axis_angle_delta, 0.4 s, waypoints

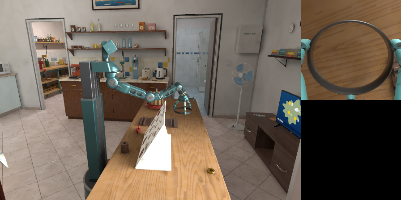R 697 106 63, 0 0 -100, -79 -61 0, 148, tips 0 -89 149, 77 45 150, -77 44 149. Base. Camera 530 -1554 635, -8 96 -28, 100 8 0

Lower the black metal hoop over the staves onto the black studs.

position: -2.9 10.8 5.0; rotation: 0.00 0.00 1.00 15.2; gripper: 14.7; thumb: 0.0 1.6 0.5; index: -2.5 -1.4 0.8; middle: 2.3 -1.3 0.7
base: 0.0 0.0 0.0
